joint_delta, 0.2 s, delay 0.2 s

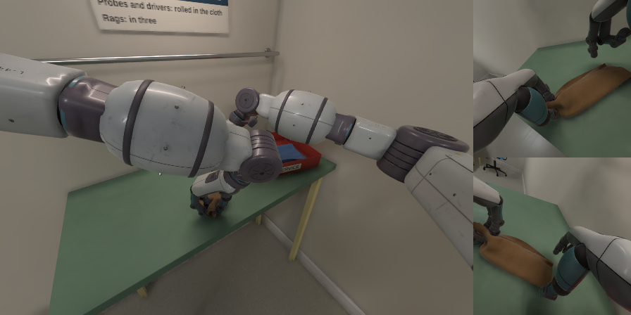R joints 117 43 -76 88 106 -68 -33, 808 -119 55, -8 3 -100, 27 96 1, 59, tips 21 4 153, 22 112 155, 8 54 93. L joints 145 9 -111 113 86 -102 166, 624 -67 29, 9 -4 -100, -42 -91 0, 5, tips 22 -46 153, 30 -71 154, 6 -72 154. Torso joints 268. Base. Head -17 33. Camera 267 -26 437, 80 -25 -54, -29 -96 0

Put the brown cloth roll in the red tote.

R497502500506498503503499t500500500i500500499m500500500 L500500500500500500500495t500496499i500503499m500502499 B500500500
